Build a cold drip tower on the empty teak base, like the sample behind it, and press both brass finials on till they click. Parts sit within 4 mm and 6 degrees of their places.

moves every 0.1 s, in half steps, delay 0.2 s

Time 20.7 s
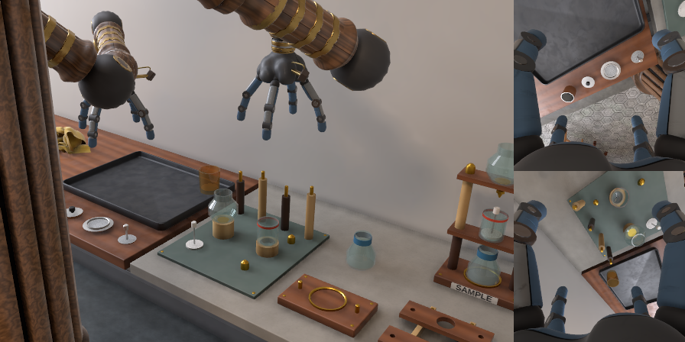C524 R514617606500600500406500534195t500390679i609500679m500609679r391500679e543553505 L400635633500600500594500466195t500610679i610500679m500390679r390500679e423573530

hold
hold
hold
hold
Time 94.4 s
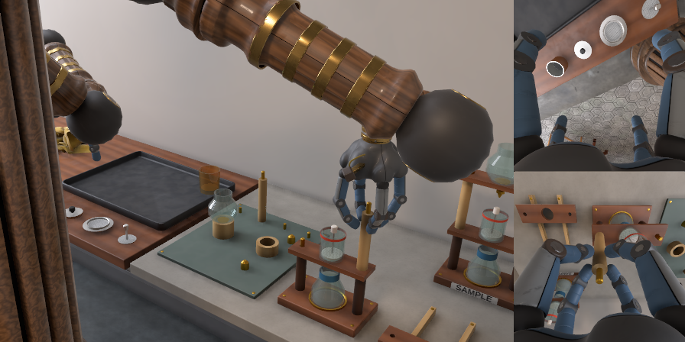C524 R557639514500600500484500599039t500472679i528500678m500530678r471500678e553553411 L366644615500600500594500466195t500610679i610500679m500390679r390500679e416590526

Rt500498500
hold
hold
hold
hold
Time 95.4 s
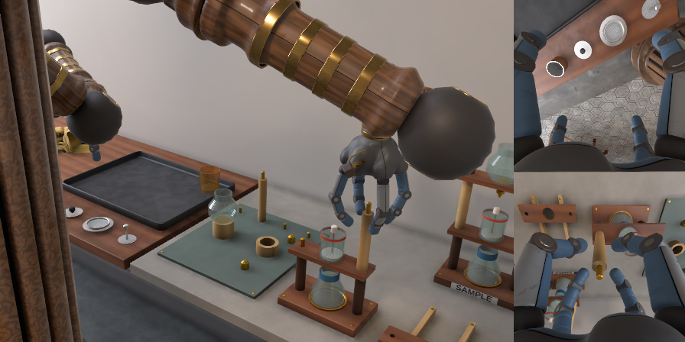C524 R557636514500600500484500599060t500461679i540500679m500540678r460500679e553552410 L366644615500600500594500466195t500610679i610500679m500390679r390500679e416590526

R471430551
R460452574
R453482590
R451506594
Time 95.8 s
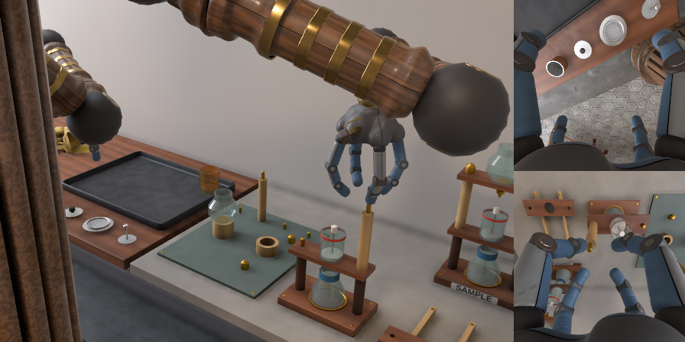C524 R553619522501600500484500599060t500460679i540500679m500540678r460500679e560546421 L366644615500600500594500466195t500610679i610500679m500390679r390500679e416590526

R449520593e511520607
R450526591e506520605
R451526590
R451526590
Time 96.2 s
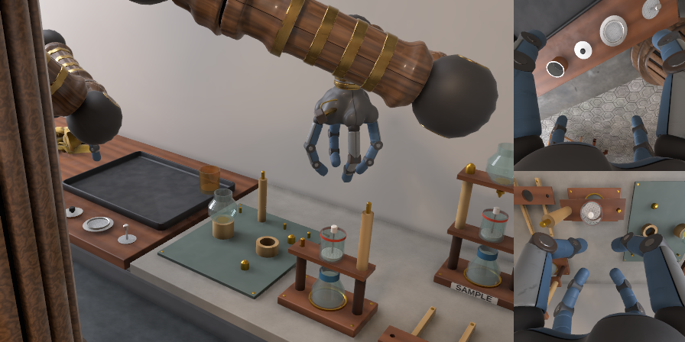C524 R543621544500600499484501599060t500460679i540500679m500540678r460500679e563550445 L366644616500600500594500466195t500610679i610500679m500390679r390500679e416590526

R451528590
R451528590
R450528591e479514601
R452526592e474510601
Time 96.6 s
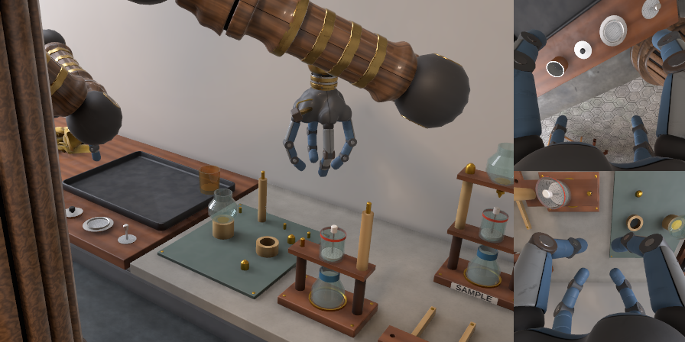C524 R533628564500600499484501599060t500460679i540500679m500540678r460500679e561555467 L366644615500600500594500466195t500610679i610500679m500390679r390500679e416590526

R453526590e469510598
R453528590e463510596
R453528590e457510595
R453528590e451508594
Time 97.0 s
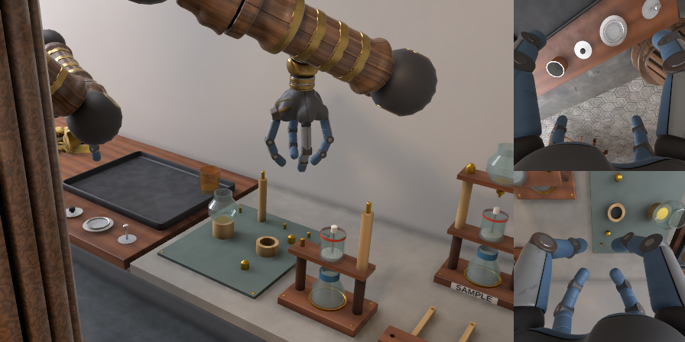C524 R524633582500600499484501599060t500460679i540500679m500540678r460500679e556557484 L366644616500600500594500466195t500610679i610500679m500390679r390500679e416590526

R453526590e447504592
R453530589e444504591
R454534587e438504588
R459536576e437504576
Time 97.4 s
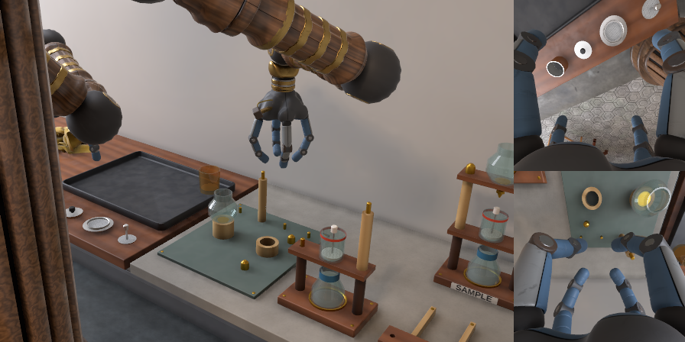C524 R512641605500600499484501599060t500460679i540500679m500540678r460500679e543558510 L366644615500600500594500466195t500610679i610500679m500390679r390500679e416590525

R468538562
R479536539
R490532515
R500520504
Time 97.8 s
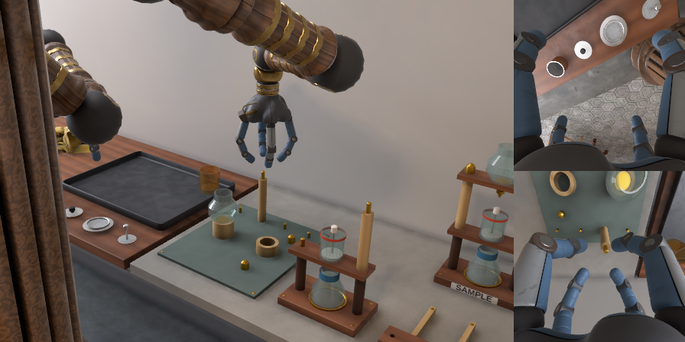C524 R505649620500600499484501599060t500460679i540500679m500540678r460500679e533559522 L366644616500600500594500466195t500610679i610500679m500390679r390500679e416590525

hold
R499498497
hold
Rt500502500i498500500r502500500
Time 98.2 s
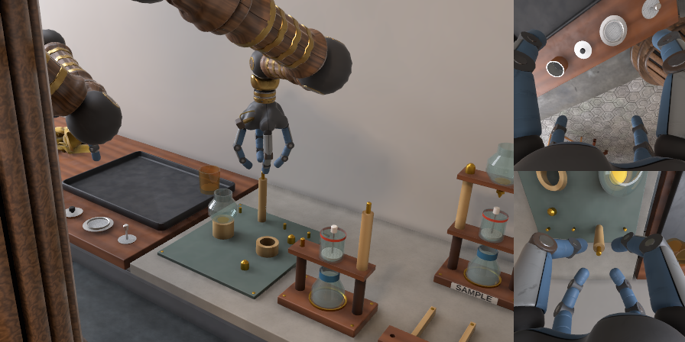C524 R504654623500600500484500599060t500460679i540500679m500540678r460500679e530561524 L366644615500600500594500466195t500610679i610500679m500390679r390500679e416590525

R498512499t500507500i492500500m500494501r508500500
R499532497t500512500i487500500m500489501r513500500
R497548496t500512500i487500500m500488501r513500500
R498558499500500500500t500513499i486500499m500487499r514500499e472518513
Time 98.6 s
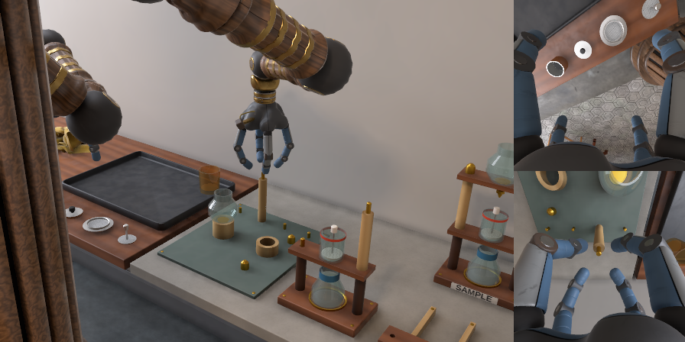C524 R504655623500600500484500599057t500463679i538500679m500539679r462500679e529561524 L366644615500600500594500466195t500610679i610500679m500390679r390500679e416590525

R498554499t500513500i486500499m500486499r514500499e473514514
R499540497t500505500i493500499m500487499r506500499
R497520496t500505500i494500500m500494500r506500500
Rt500503499i496500498m500497498r505501498
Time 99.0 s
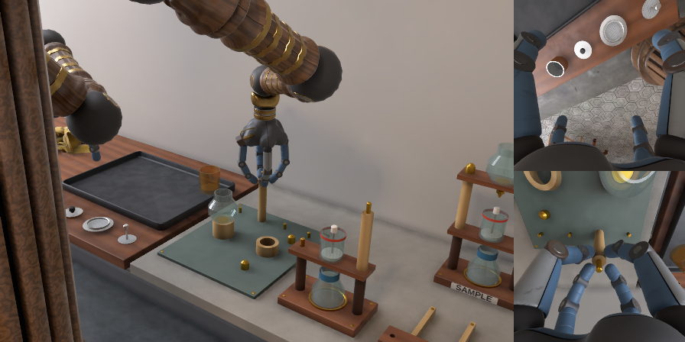C524 R504667623500600499483501599027t500479679i522500679m500525679r478500679e525565525 L366644615500600500594500466195t500610679i610500679m500390679r390500679e416590525

Rt500513493i482501490m499485490r519501490
R498500499t500521487i470500480m499472481r531500480
Rt500524484i465500475m499466476r536500474
hold
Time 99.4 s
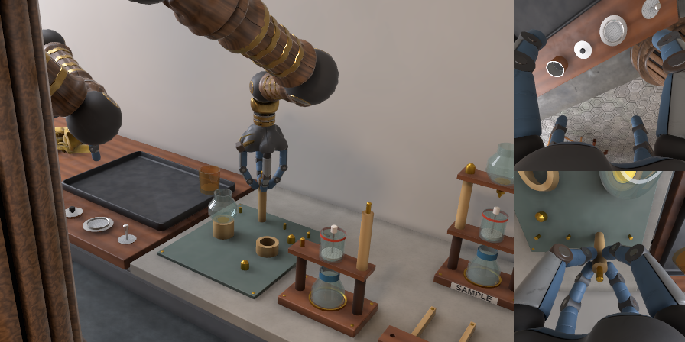C524 R504670623500600500484500599019t500482679i519500679m501521679r480500680e524566525 L366644615500600500594500466195t500610679i610500679m500390679r390500679e416590525

hold
R499486497
R499470497
R501450494
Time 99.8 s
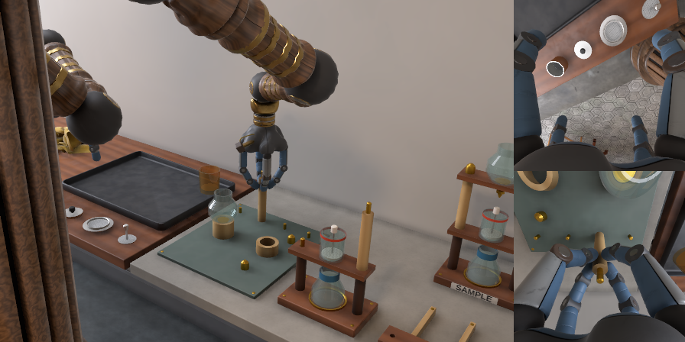C524 R504669623500600500484500599017t500483678i518500678m501520678r481500679e524566525 L366644616500600500594500466195t500610679i610500679m500390679r390500679e416590525

R500436487
R505430467e541478475
R512430442e555480455
R518436425e560488440
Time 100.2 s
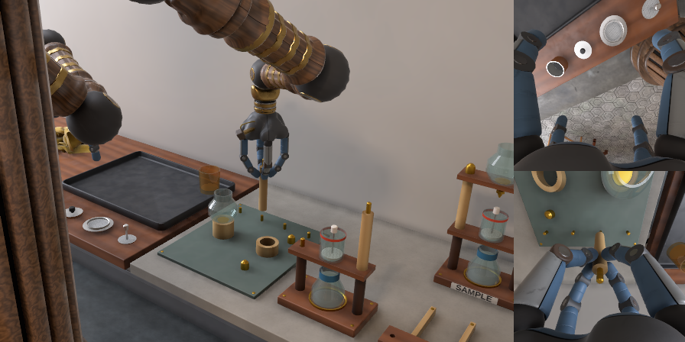C524 R505657619500600500484500599017t500483678i518500678m501520678r481500679e532563520 L366644616500600500594500466195t500610679i610500679m500390679r390500679e416590525

R521446415e555496431
R521454408e550498427
R522458407e547496425
R522462407e542494425
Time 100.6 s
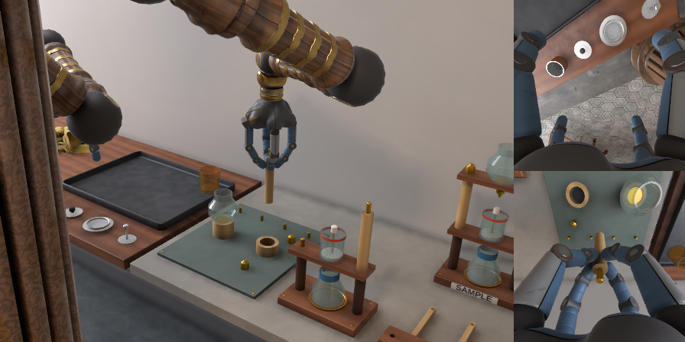C524 R510644602501600501484499599017t500483678i518500678m501520678r481500679e545561503 L366644615500600500594500466195t500610679i610500679m500390679r390500679e416590526

R522462407e539494423
R522462407e535492421
R522462407e532490420
R521462404e528488418
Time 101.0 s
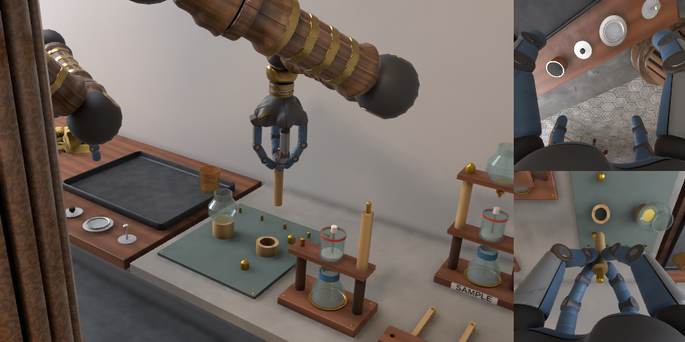C524 R515636581500600501484499599017t500483678i518500678m501520678r481500679e555560484 L366644615500600500594500466195t500610679i610500679m500390679r390500679e416590526

R521462406e524488416
R522464407e522484417
R523466405e519482414
R523470405e513484409
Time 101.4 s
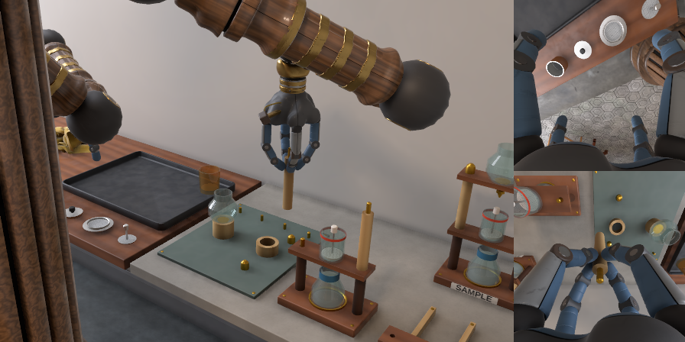C524 R519629563500600501484499599017t500483678i518500678m501520678r481500679e559558469 L366644615500600500594500466195t500610679i610500679m500390679r390500679e416590526

R521478404e506484408
R518498416e499490418
R513520435e494500437
R507530461
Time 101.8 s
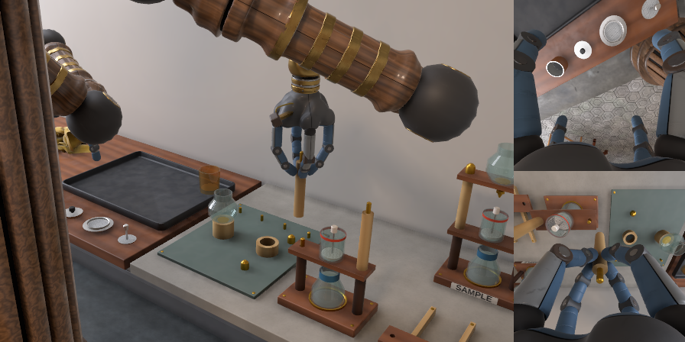C524 R525623543500600501484499599017t500483678i518500678m501520678r481500679e562555447 L366644615500600500594500466195t500610679i610500679m500390679r390500679e416590526

R502532486
R499522497
hold
hold
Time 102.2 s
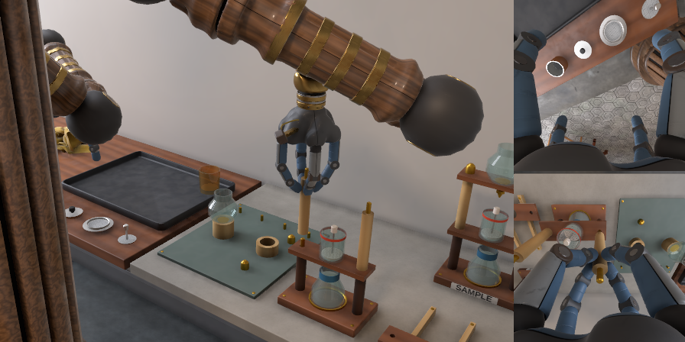C524 R526630536500600500484500599017t500483678i518500678m501520678r481500679e560556437 L366644615500600500594500466195t500610679i610500679m500390679r390500679e416590526

hold
hold
R499500497t500522486i467499477m498467477r536499474
R499506497
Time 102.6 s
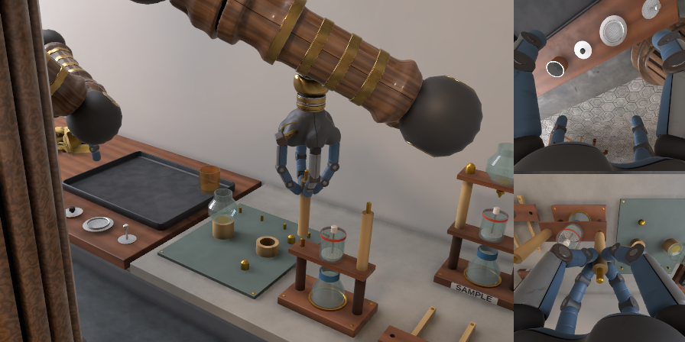C524 R526631536500600500484500599017t500483678i518500678m501520678r481500679e560556437 L366644615500600500594500466195t500610679i610500679m500390679r390500679e416590526

R499508497
R498508499
R496508498
R496510498
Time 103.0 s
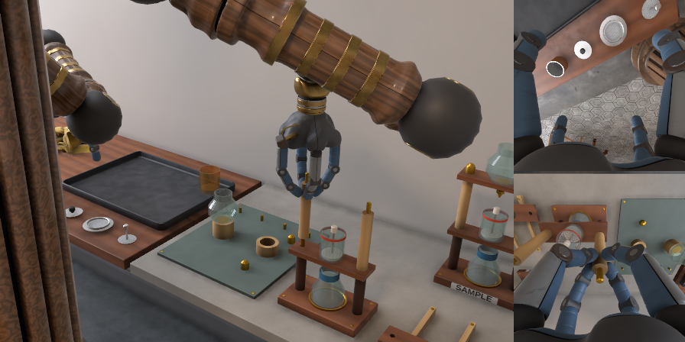C524 R527632535500600500484500599017t500483678i518500678m500520678r481500679e559557437 L366644615500600500594500466195t500610679i610500679m500390679r390500679e416590526

R496510498
R496508498
R498508499
R498508499
